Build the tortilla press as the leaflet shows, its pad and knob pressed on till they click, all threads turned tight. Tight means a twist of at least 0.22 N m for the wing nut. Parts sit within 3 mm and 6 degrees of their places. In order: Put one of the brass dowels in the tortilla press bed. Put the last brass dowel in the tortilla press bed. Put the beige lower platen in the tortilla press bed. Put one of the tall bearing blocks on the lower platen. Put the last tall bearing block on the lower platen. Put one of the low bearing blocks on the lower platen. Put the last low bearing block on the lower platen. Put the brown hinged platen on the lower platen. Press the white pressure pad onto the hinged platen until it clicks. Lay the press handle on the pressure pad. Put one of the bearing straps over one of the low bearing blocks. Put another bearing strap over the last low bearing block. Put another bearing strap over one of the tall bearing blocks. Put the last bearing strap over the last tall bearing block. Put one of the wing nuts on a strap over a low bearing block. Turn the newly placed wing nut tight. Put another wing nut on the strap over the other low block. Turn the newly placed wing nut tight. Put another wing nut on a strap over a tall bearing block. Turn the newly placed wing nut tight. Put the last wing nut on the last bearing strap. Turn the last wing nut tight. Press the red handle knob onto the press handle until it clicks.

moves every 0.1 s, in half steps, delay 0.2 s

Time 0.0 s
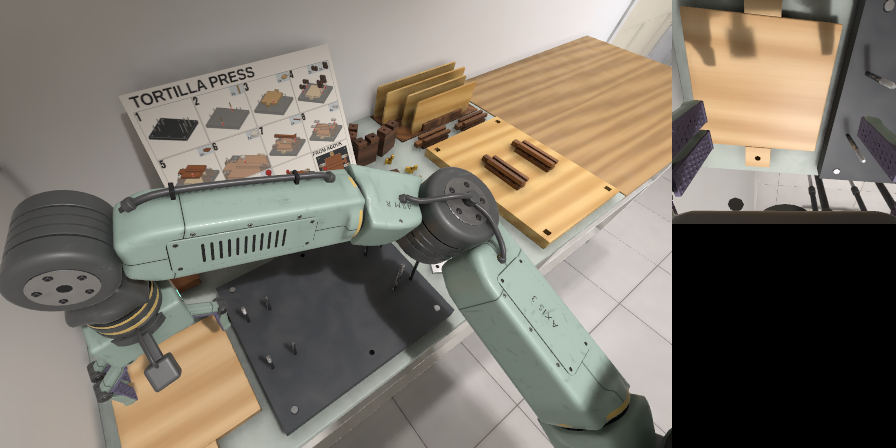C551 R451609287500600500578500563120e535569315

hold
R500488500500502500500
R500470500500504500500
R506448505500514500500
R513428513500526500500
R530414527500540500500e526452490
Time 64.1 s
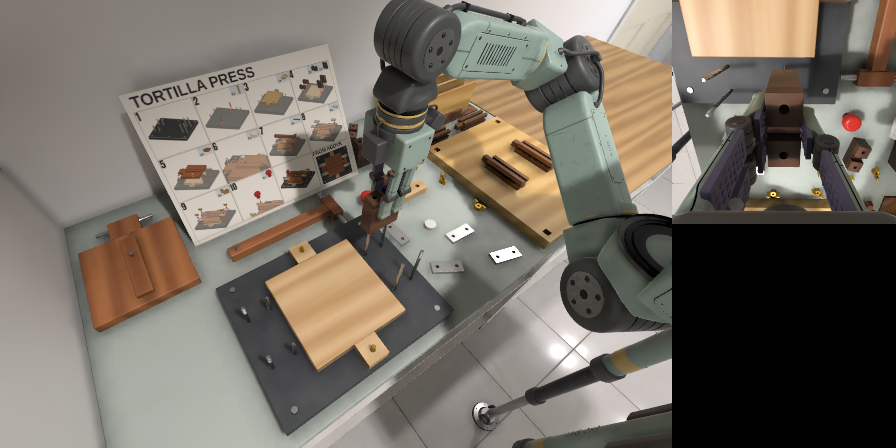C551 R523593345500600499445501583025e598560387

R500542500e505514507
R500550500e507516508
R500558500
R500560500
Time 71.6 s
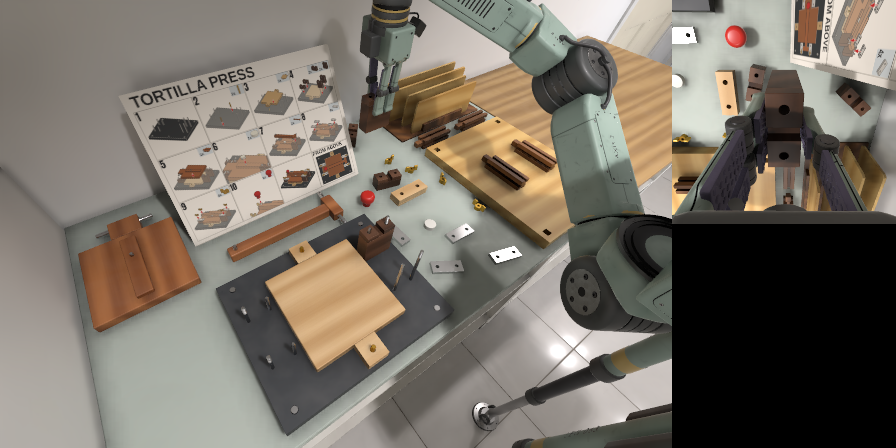C551 R526584401500600501445499583025e607561388

R514500380e519486492
R514500380e510484490
R514500380e504482488
R515500376e500478487
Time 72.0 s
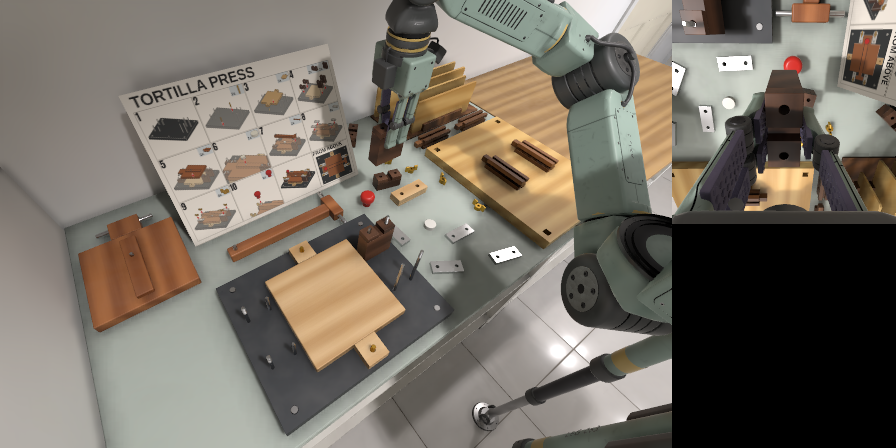C551 R529584375500600501445499583025e612558386

R515502376e480494496
R514502380e469500501
R514502388e458502502
R513500395e452502500
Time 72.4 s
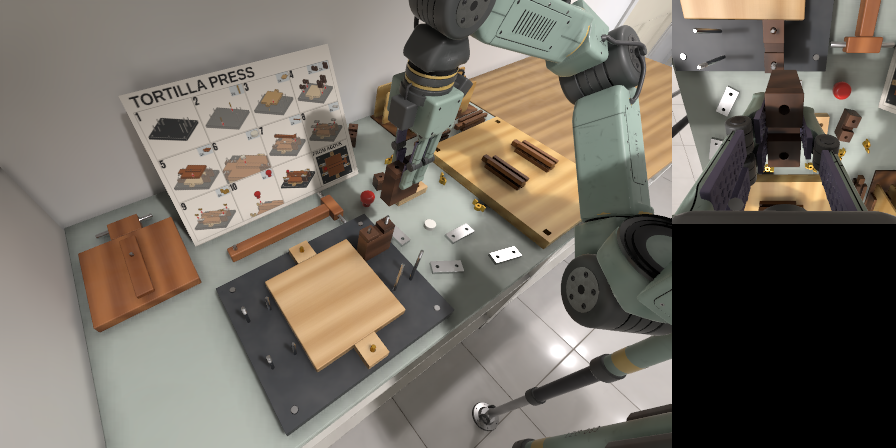C551 R533584348500600501445499583025e609555385

R510506411e454504499
R508514429e453514504
R505522458e465520508
R501526483
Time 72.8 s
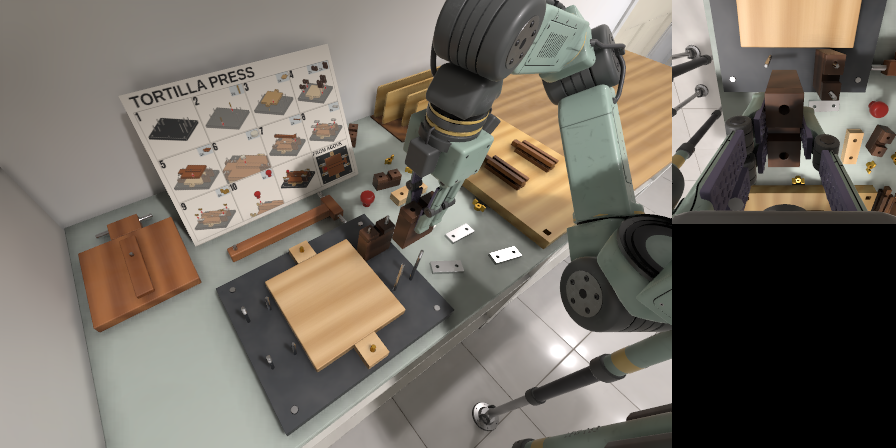C551 R535586327500600501445499583025e599556385

R501516496498502499500
hold
R500500500
hold
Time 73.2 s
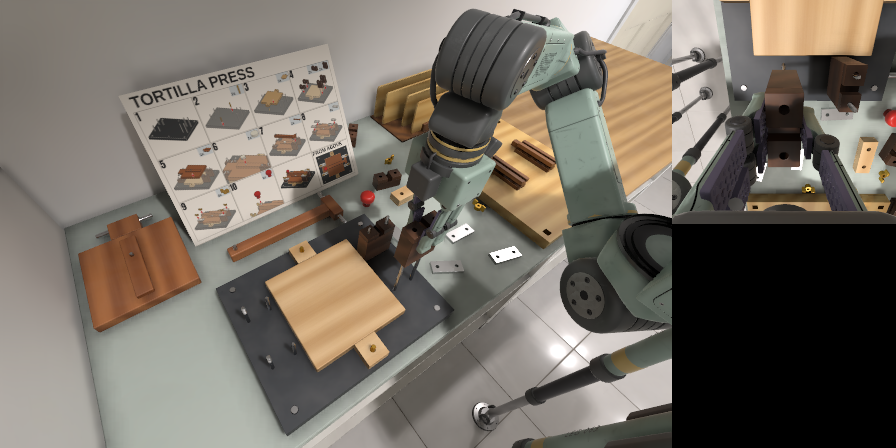C551 R536589326500600500445500584025e597557386

hold
R500502500
R500504500500498500500
R500506500
R500506500
R500506500
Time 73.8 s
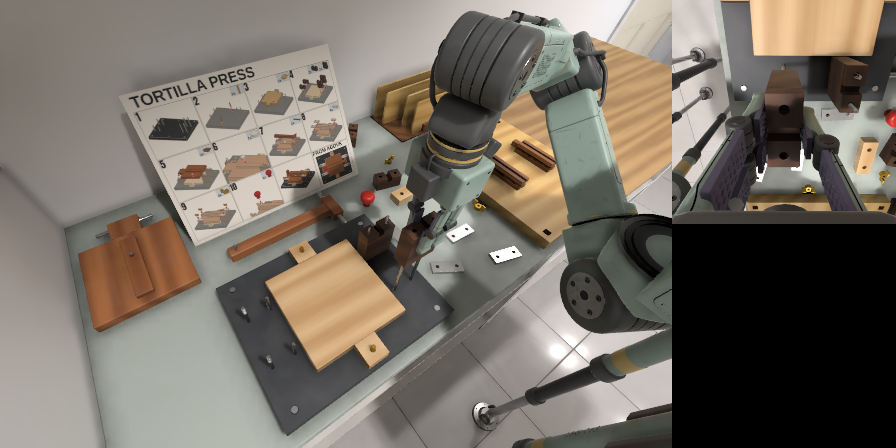C551 R536590326500600500445500583025e597558386

R500506500
R500506500
R500508500
hold
